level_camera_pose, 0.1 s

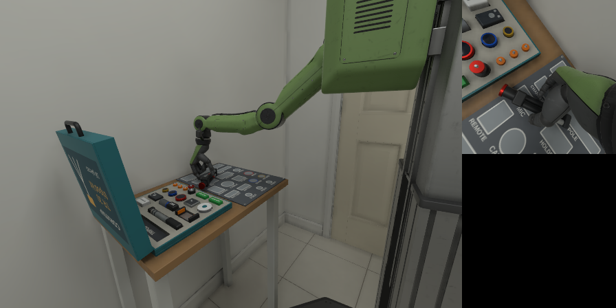R -121 327 832, 45 86 -23, -83 50 24, 26, tips 15 18 124, 15 76 126, 6 43 74, -10 40 66. Base. Camera 1159, -2 27 96, 100 6 0
R470582458545586477417550524026t500500500i500500500m500500500r500500500 B500500500

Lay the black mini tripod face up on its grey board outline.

R470582458545586476417550524021t500505500i500495500
